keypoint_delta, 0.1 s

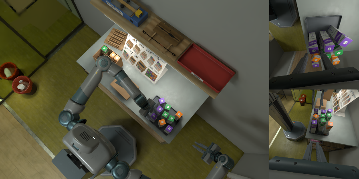R 351 1461 16, -44 82 37, 65 0 76, 16. L 74 1531 230, 40 86 -31, 61 0 79, 54. Base. Camera 1723, -5 96 28, 100 5 0

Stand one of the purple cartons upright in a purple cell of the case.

R500500500 L499516501500500502501500502 B500500500
